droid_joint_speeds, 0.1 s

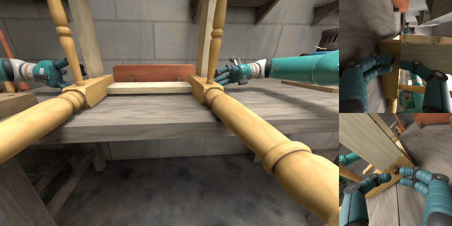R joints 85 48 -17 37 127 -98 34, 647 -207 732, -5 99 -15, 80 -5 -60, 15, tips 0 -17 129, 12 15 130, -12 15 131. L joints 84 49 -11 34 125 -99 81, 657 245 737, 4 -99 -14, -8 -14 99, 14, tips 0 17 128, 12 -14 131, -12 -13 131. Torso joints 236. Base. Head -5 23. Camera 175 -9 796, 92 -8 -39, -9 -100 0

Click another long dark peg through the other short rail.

[0.02, 0.01, -0.02, -0.01, -0.04, -0.02, 0.00, 0.88, 0.000, 0.000, 0.000, 0.000, 0.000, 0.000, 0.000, 0.000, 0.000, -0.10, 0.04, 0.03, 0.20, 0.01, 0.10, 0.08, 0.84, 0.000, 0.000, 0.000, 0.000, 0.000, 0.000, 0.000, 0.000, 0.000, 0.000, 0.000, 0.000, 0.00, 0.00, 0.00]
